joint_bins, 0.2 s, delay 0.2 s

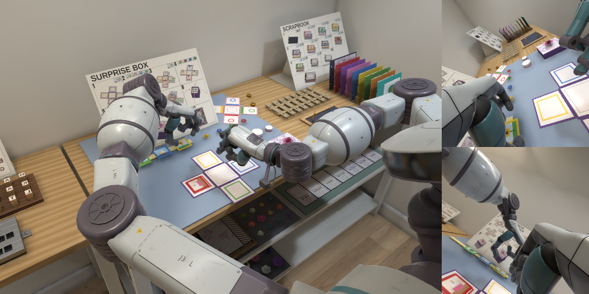R joints 124 46 -100 132 -4 -74 96, 745 -25 922, 70 15 -70, 69 14 71, 0, tips 30 54 100, 26 60 154, 8 54 93. L joints 122 24 -77 62 108 -71 -45, 912 10 884, -3 -1 -100, -17 99 -1, 35, tips 23 -20 140, 23 -97 142, 8 -54 93. Torso joints 275. Base. Camera 106 455 1548, 64 -47 -61, -60 -80 0

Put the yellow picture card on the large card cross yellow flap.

125 126 125 126 123 126 131 0 128 128 128 128 128 128 128 128 128 126 124 128 121 129 126 118 75 128 128 128 128 128 128 128 128 128 128 128 128 128
